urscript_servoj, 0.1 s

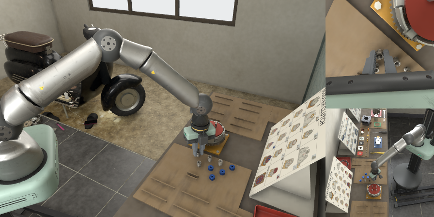R joints -12 60 -30 80 35 49 66, 651 -65 817, 0 0 -100, 100 -8 0, 16. Torso joints 542. Base. Camera 289 -691 1506, 28 78 -56, 94 -35 -3
servoj([-0.2150, 1.0530, -0.5279, 1.3927, 0.6157, 0.8609, 1.1578])
rq_move(219)
set_torso([0.542])
set_base([0.000, 0.000, 0.0000])

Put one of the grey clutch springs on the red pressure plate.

servoj([-0.2451, 1.0043, -0.5751, 1.3924, 0.6125, 0.9249, 1.1653])
rq_move(233)
set_base([0.000, 0.000, -0.0001])
